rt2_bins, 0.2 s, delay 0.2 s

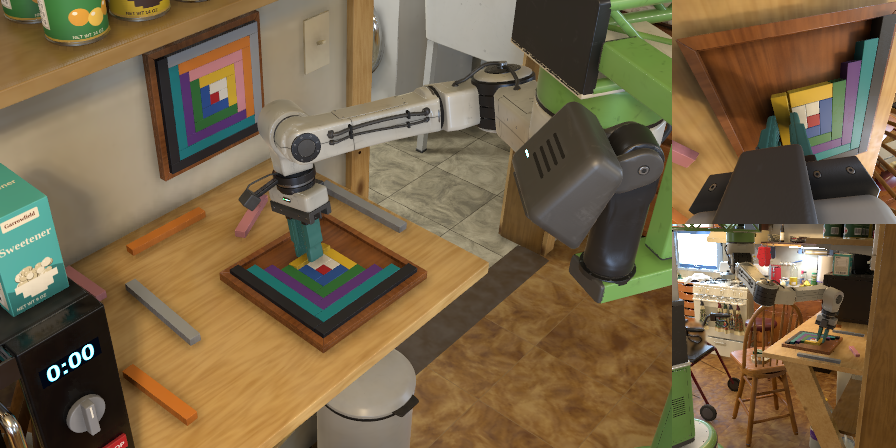R 545 -394 1028, -9 19 -98, -44 88 21, 19. Base. Camera 878 679 1921, -27 -75 -60, -94 34 0

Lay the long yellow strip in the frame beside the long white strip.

0 128 128 128 128 128 128 175 128 128 128
